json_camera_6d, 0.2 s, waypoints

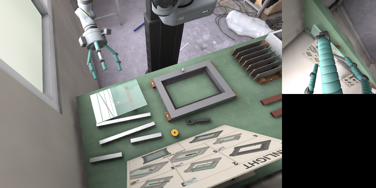R -155 -96 739, 35 93 -3, -10 7 99, 128. Base. Camera 661, -9 -50 -86
{"arm": {"position": [-0.155, -0.096, 0.739], "rotation": [-0.930, 0.348, -0.117, -0.098, 0.072, 0.993], "gripper": 0.128}, "base": [0.000, 0.000, 0.000]}

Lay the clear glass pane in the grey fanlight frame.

{"arm": {"position": [-0.154, -0.092, 0.741], "rotation": [-0.934, 0.337, -0.119, -0.091, 0.096, 0.991], "gripper": 0.088}, "base": [0.000, 0.000, 0.000]}
